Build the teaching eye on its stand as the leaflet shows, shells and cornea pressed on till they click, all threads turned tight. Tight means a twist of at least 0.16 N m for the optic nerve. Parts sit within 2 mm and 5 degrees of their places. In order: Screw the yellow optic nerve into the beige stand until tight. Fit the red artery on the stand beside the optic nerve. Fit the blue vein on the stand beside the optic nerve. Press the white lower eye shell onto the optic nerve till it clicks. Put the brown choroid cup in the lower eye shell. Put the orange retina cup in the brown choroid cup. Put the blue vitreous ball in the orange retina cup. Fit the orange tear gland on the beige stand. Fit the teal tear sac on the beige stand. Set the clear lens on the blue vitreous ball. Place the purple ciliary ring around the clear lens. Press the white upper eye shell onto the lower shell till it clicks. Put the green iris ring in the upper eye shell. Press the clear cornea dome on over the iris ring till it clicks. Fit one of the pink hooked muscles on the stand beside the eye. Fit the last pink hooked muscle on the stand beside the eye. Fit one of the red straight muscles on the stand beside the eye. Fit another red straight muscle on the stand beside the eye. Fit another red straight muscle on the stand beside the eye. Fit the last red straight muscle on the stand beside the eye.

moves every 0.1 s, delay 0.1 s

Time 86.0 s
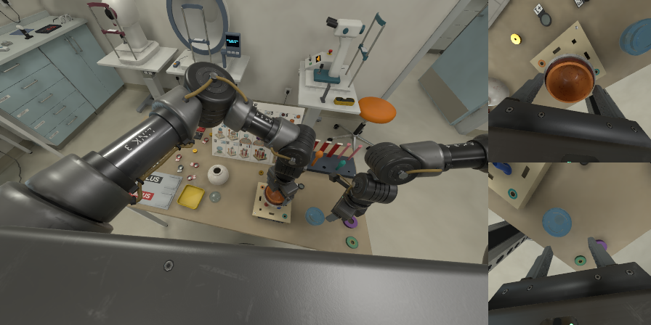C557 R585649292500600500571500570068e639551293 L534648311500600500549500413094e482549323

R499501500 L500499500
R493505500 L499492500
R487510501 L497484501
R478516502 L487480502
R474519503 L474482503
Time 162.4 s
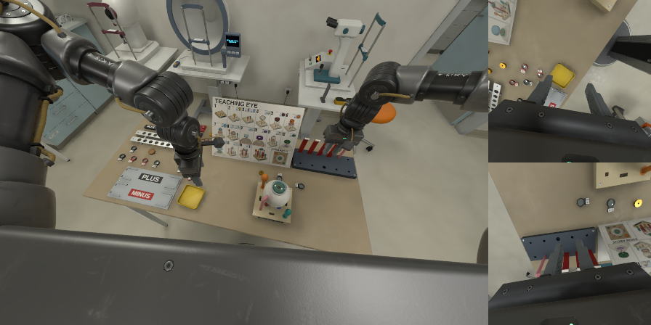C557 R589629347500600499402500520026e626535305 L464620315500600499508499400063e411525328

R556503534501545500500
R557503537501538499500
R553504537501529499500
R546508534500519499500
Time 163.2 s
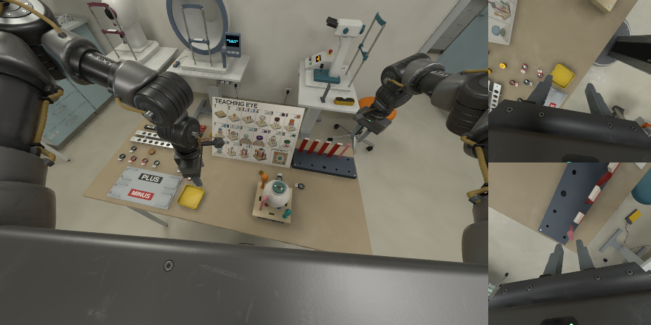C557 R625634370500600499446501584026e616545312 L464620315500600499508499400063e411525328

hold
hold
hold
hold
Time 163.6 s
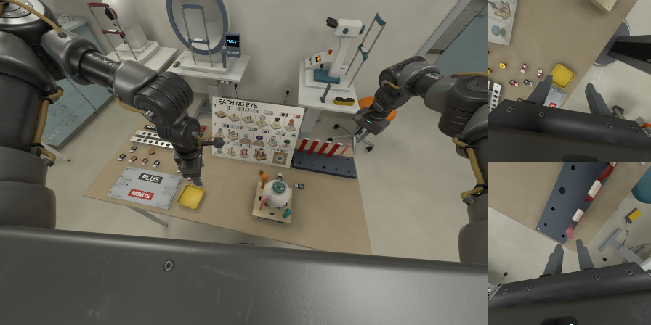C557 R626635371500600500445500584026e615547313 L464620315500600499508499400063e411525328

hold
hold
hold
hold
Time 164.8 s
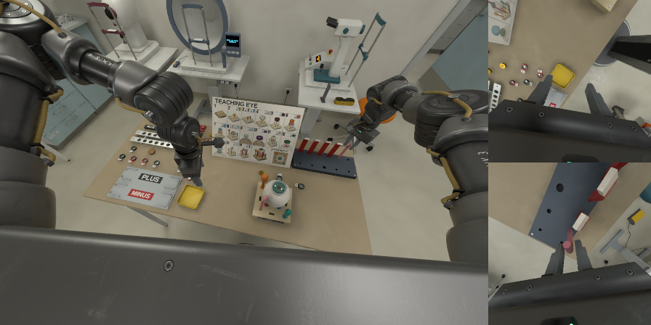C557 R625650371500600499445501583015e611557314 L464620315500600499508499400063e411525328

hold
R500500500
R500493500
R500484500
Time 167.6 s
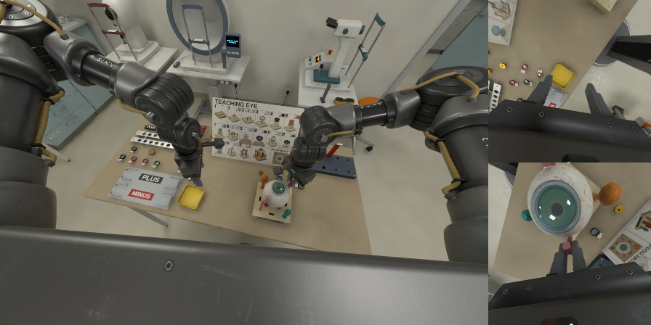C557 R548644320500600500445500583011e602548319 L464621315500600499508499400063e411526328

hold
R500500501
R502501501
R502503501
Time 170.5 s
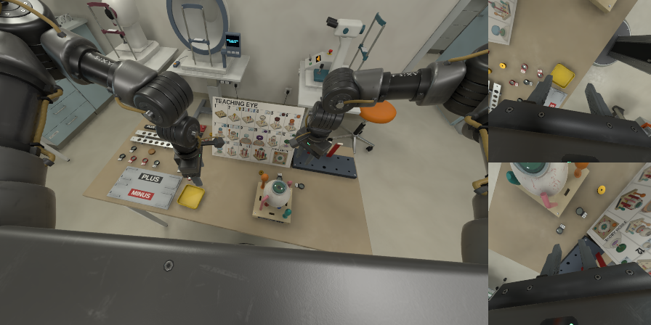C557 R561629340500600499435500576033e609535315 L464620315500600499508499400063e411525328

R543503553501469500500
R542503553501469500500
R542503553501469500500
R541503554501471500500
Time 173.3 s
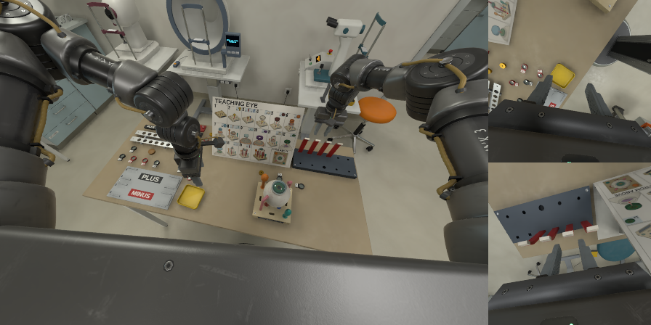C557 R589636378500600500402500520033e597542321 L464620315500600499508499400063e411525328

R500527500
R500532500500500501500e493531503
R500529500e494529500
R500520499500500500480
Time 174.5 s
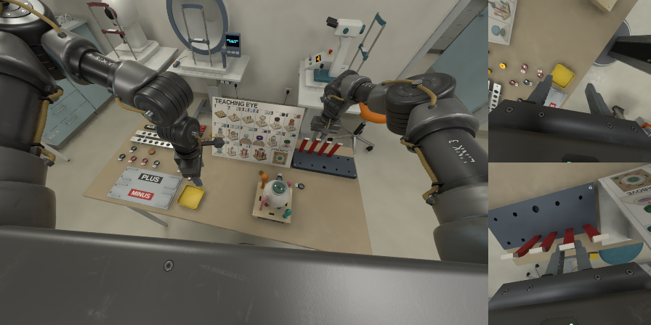C557 R589647378500600500402500520022e594552321 L464620315500600499508499400063e411525328

R491438483500486500500
R484440472499478501500
R475447461499468500500
R468456454498460500500
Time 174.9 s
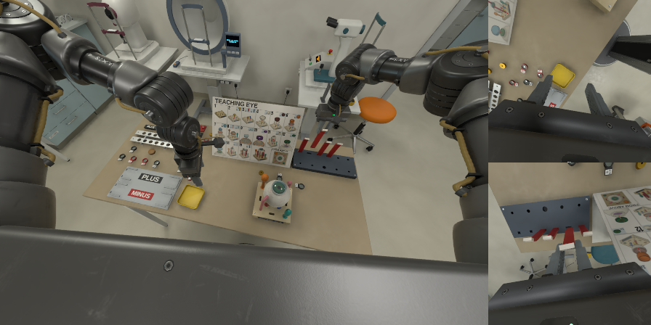C557 R586626373500600501400500504022e604535318 L464620315500600499508499400063e411525328

R463466450498453500500
R461471449498450500500
R460476449499448500500e500469490
R459479449499448500500 L500500500
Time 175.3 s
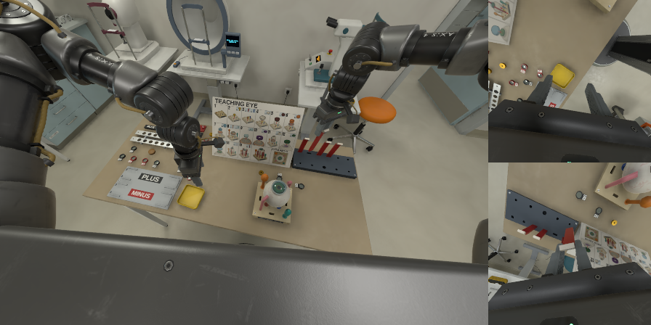C557 R573612356501600500414500449022e610521312 L464620315500600499508499400063e411525328

R458481448498447500500
R458482448498448500500
R457484448499448500500
R457486447499448500500e474479502
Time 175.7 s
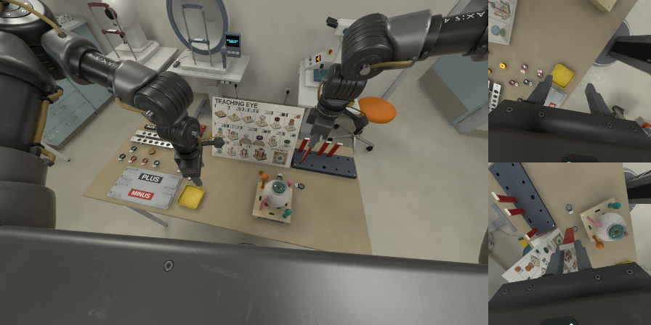C557 R558604336501600500466500406022e607511310 L464620315500600499508499400063e411525328

R457488446499447499500e467478503
R457490446499447499500e462479504
R458494446500448500500e458484505
R461499446499449500500
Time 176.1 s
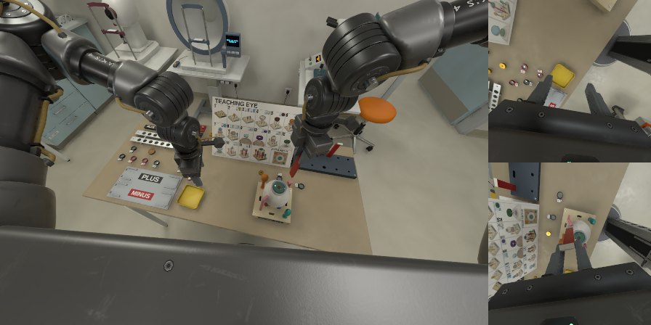C557 R542599316502600501533501406022e595502311 L464620315500600499508499400063e411525328

R469510452499454500500
R479522462499461500500
R491541475500465500500
R499556486500467500500e475551525
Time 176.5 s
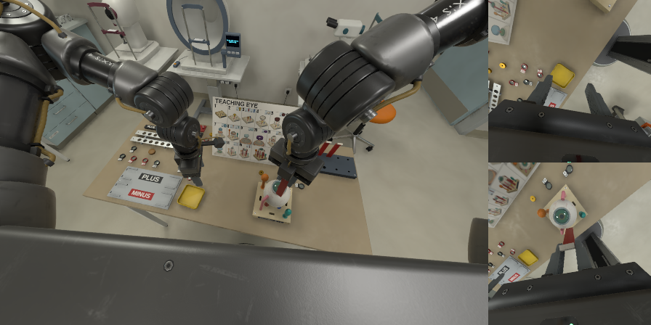C557 R530602299502600503581500441022e580502315 L464620315500600499508499400063e411525328

R505567494500472500500e484566525
R505568499500479500500e492570521
R504563500501488500500e495568515
R503554500501494500500e498555509
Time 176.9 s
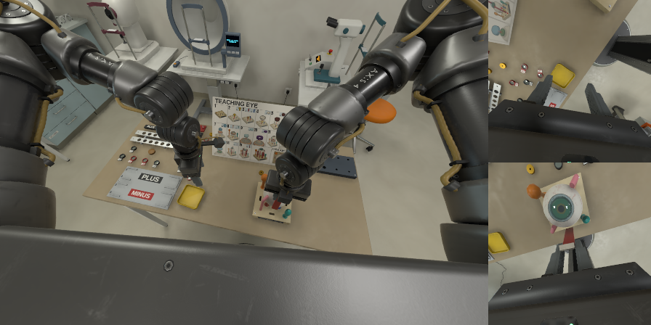C557 R531625295501600503597500475022e572524323 L464620315500600499508499400063e411525328

R502539500e498541504
R501524500e499525502
R500510500
hold
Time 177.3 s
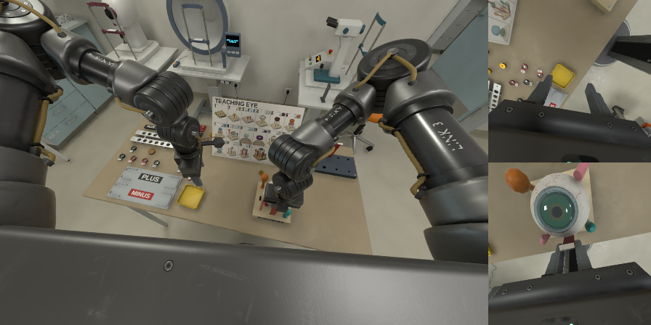C557 R531641295501600503598500480022e572542326 L464620315500600499508499400063e411525328

hold
hold
R500500500
R500501501
R500502501
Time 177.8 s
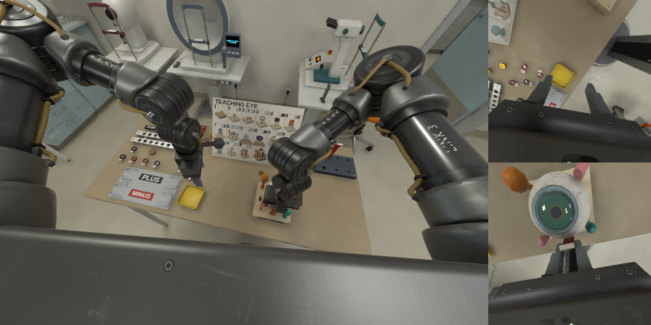C557 R531643295500600504598500480022e572543326 L464621315500600499508499400063e411526328

R500504501
R500505501
R500506500
R500505500
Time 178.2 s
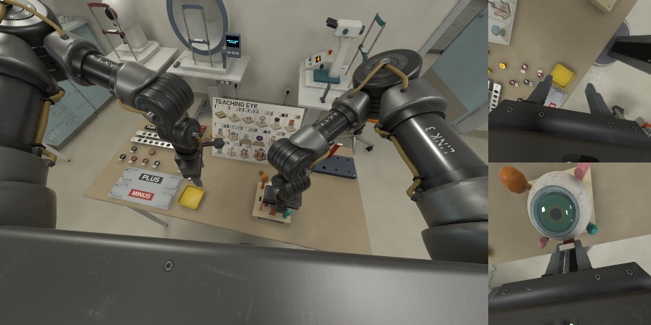C557 R531645295500600503598500480022e572545326 L464621315500600499508499400063e411526328

R500505500
R500506500
R500506499
R500506499
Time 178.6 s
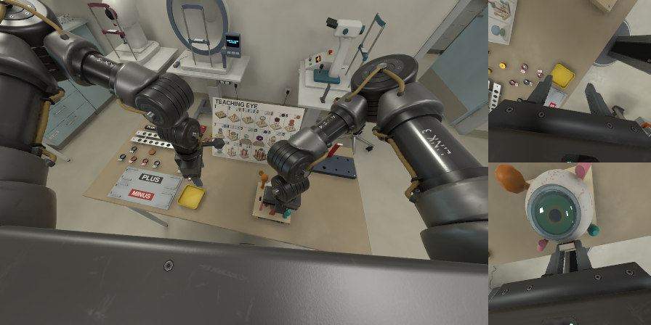C557 R531647296500600504598500480022e572547326 L464621315500600499508499400063e411526328

R500505499
R500504500
hold
hold
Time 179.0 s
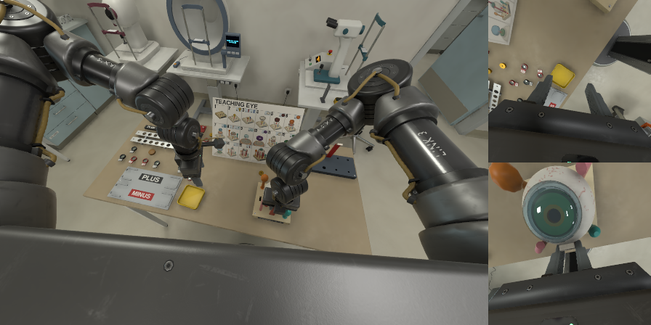C557 R531649295500600504598500480022e572549326 L464621315500600499508499400063e411526328

hold
R500500499500500500510
hold
hold
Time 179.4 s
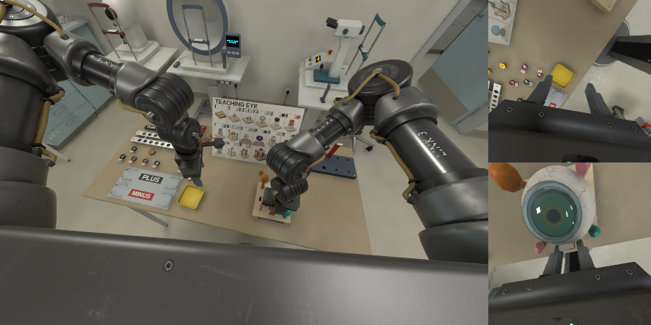C557 R531649295500600504598500480032e572549326 L464621315500600499508499400063e411526328

hold
R500499500
R500492500
R500482501500501500500
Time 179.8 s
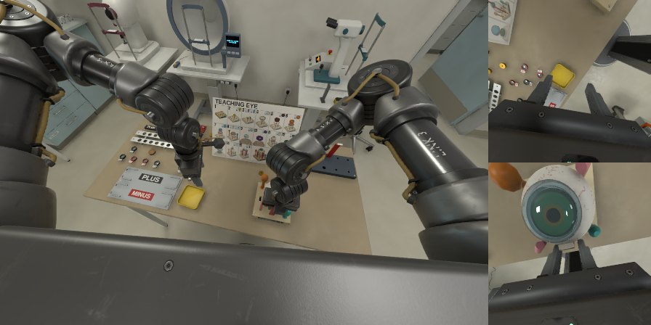C557 R531649295500600504598500480032e572549326 L464621315500600499508499400063e411526328

R499466504500505500500
R498453508500511500500
R500452517500518500500e512448494
R505461525499525500500e521456491
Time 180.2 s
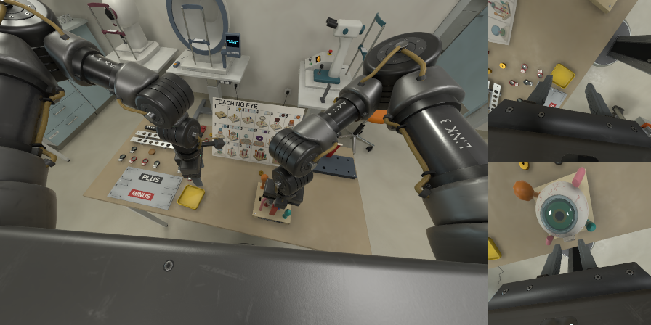C557 R531635297501600504596501471032e573538325 L464621315500600499508499400063e411526328

R515475535499534500500
R524486541499542500500
R532496543499547500500
R534501540499548501500
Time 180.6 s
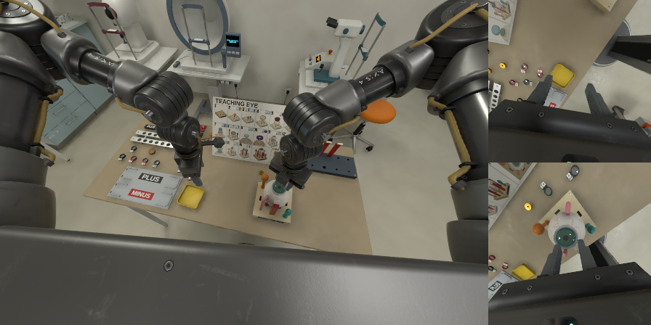C557 R537625311502600502573500431032e584525322 L464620315500600499508499400063e411525328

R535502538500549501500
R535503536500549500500
R535504535500549500500e528505490
R536505535500549500500
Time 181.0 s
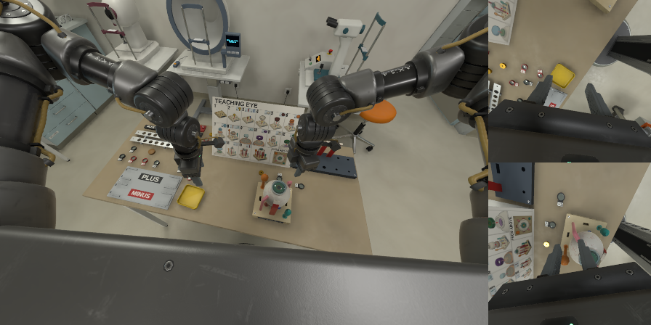C557 R550626325502600500517499401032e600527318 L464620315500600499508499400063e411525328

R537505536501549500500
R537505535501549500500
R537505535501548500500
R536505534501548500500
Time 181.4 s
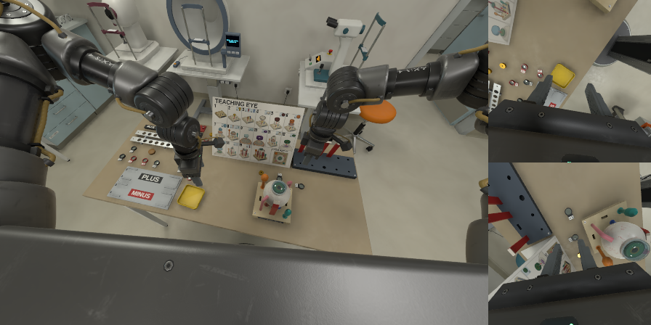C557 R564628339501600499453499412032e609530314 L464620315500600499508499400063e411525328

R536505535501549500500
R536505535501549500500
R538504537501549500500
R539504539501547500500
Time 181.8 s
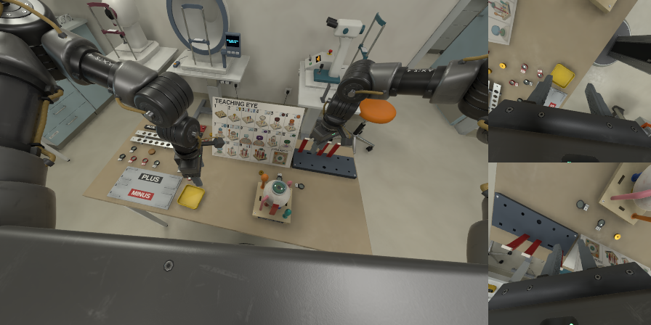C557 R577630352500600499409499458032e615535312 L464620315500600499508499400063e411525328

R542505542501543500500e493510505
R544506544500537499500
R540507540500525499500
R533509533501514499500
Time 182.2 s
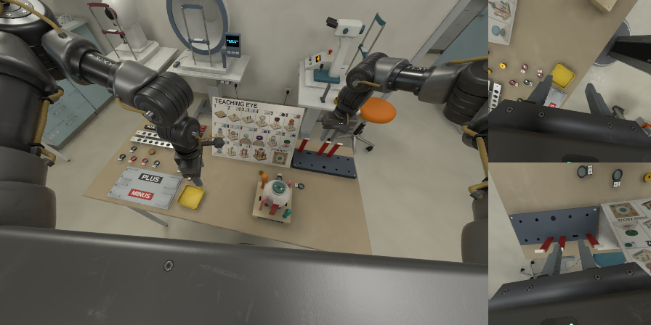C557 R593632368499600499401499511032e613539314 L464620315500600499508499400063e411525328

R521511521501506499500
R511511512
hold
hold
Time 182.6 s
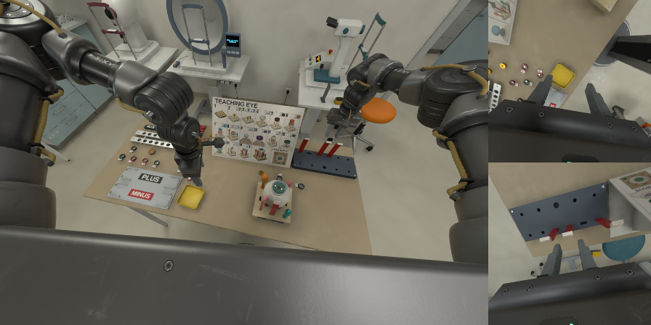C557 R601636376500600499402500521032e605545318 L464620315500600499508499400063e411525328

hold
hold
R500500500
R500504500
R500512500
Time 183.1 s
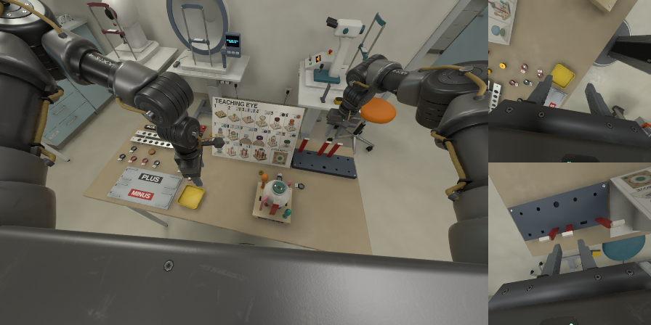C557 R601636376500600500402500520032e605545318 L464620315500600499508499400063e411525328

R500522500
R500531500
R500530500
R500525499
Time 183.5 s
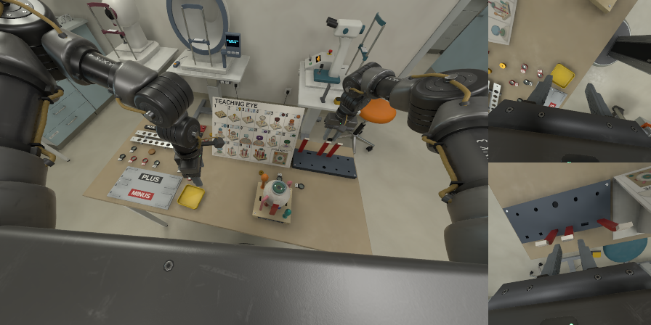C557 R601643376500600500402500520032e603550319 L464620315500600499508499400063e411525328

R500514500501500500481
hold
hold
hold
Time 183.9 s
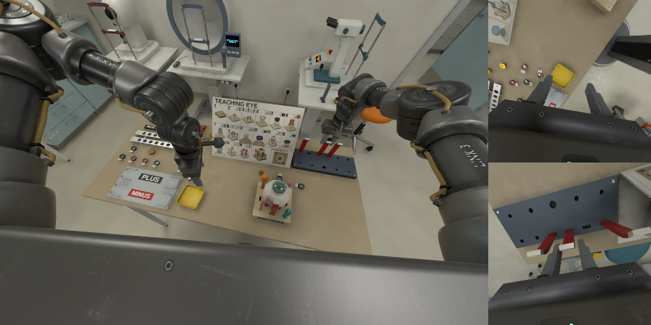C557 R601650376500600500402500520031e601555319 L464620315500600499508499400063e411525328

hold
hold
R500496500
R500488500
R497473499
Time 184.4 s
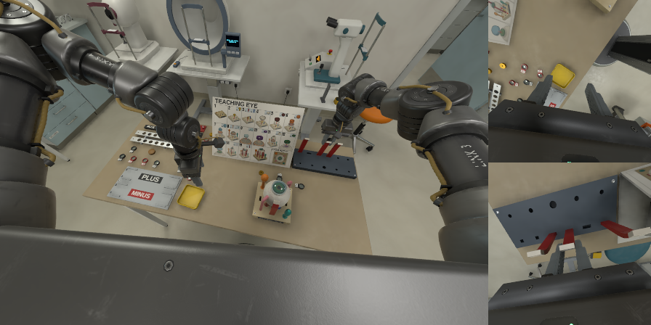C557 R601650376500600500402500520022e602555319 L464620315500600499508499400063e411525328

R493458496
R482452492
R468458485
R454471479
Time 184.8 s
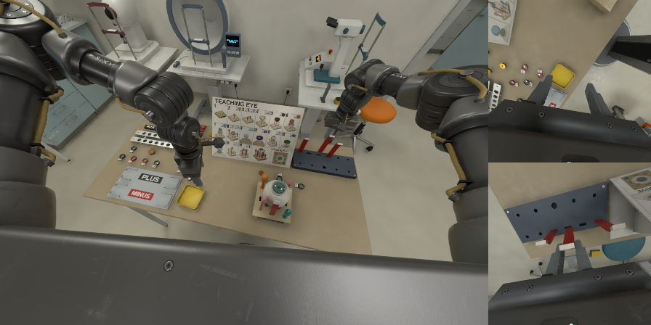C557 R598637375500600501402500520022e606545317 L464620315500600499508499400063e411525328

R444484475
R438494474499498501500e489487504
R435500474499494501500e480488508
R435502474499487500500
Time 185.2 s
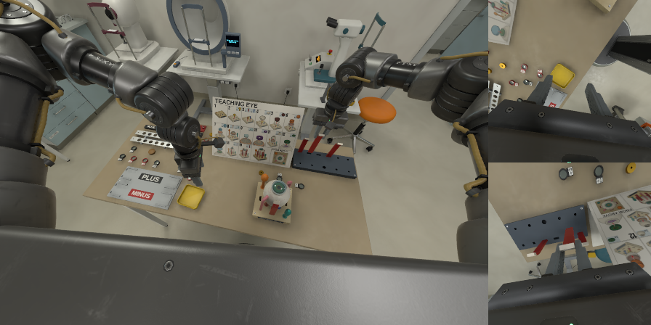C557 R579629366500600501402500519022e608539317 L464620315500600499508499400063e411525328

R435503473499478500500
R435504473499469500500
R437504474499462501500
R436504472498459500500
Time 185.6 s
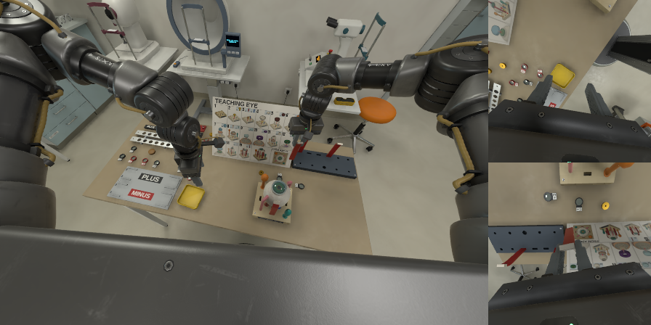C557 R554630356500600500400500494022e597536321 L464620315500600499508499400063e411525328

R437504471499458500500
R438504469499458500500
R440504467499457500500e450495506
R445504462499458499500e449493503
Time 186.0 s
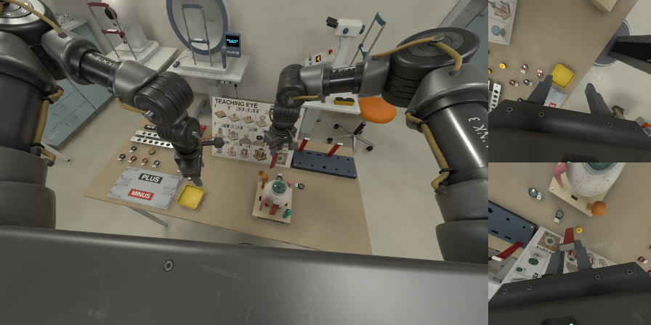C557 R531632345501600499418500443022e580536324 L464620315500600499508499400063e411525328

R453504457499460499500
R470506453499465500500
R490507450499471500500
R509512454500479500500e506510502
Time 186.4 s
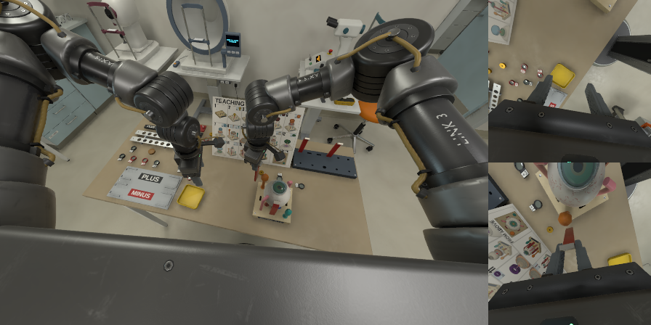C557 R513633329503600499459500409022e564533325 L464620315500600499508499400063e411525328

R521518462500487500500e513518502
R520521475499493500500
R513519487499497500500
R504512496
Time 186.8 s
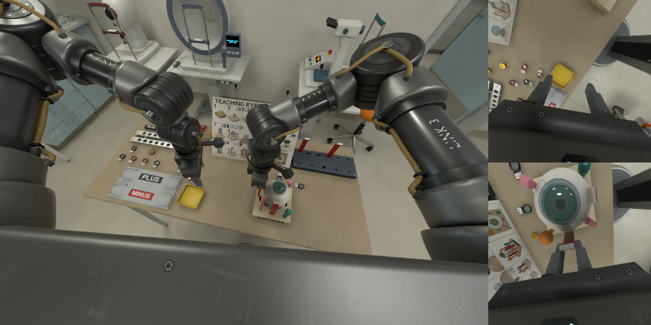C557 R517639315503600499479500402022e566539326 L464620315500600499508499400063e410525328

R500506499
hold
hold
hold
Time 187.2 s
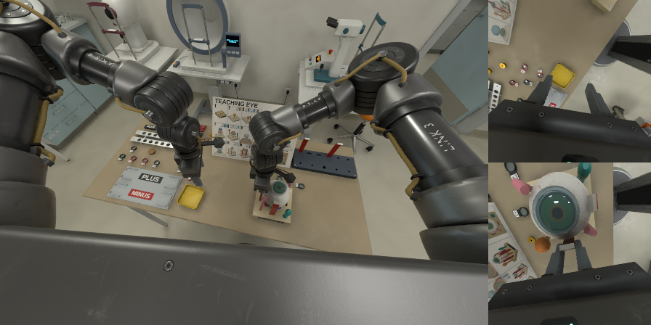C557 R519643313503600499480500402022e567542326 L464620315500600499508499400063e411525328

hold
R500502500
R500504500
R501506500
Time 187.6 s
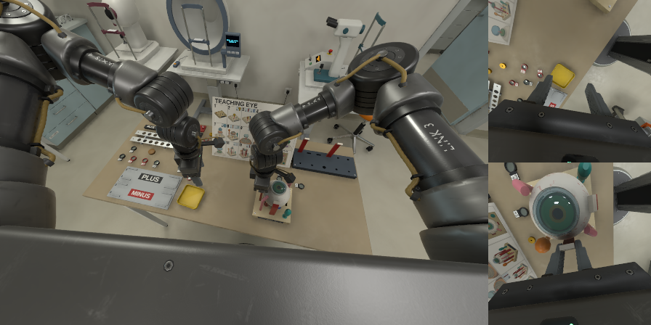C557 R519643314503600499480500402022e567542326 L464620315500600499508499400063e411525328

R501506500
R501506500
R500506500
R500506500
